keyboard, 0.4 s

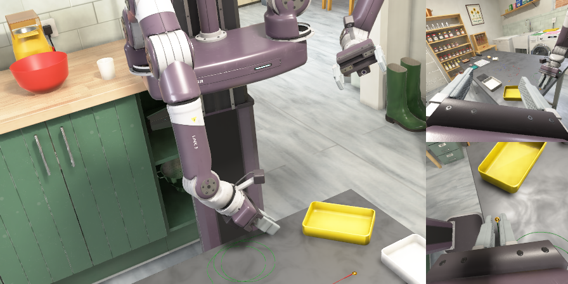R 34 743 920, 62 76 20, 30 0 -95, 15. L 292 474 1116, -18 7 -98, -90 40 19, 94. Camera 761, -7 48 88, 99 14 0

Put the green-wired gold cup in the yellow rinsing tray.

R> d1 f1 w1 x15
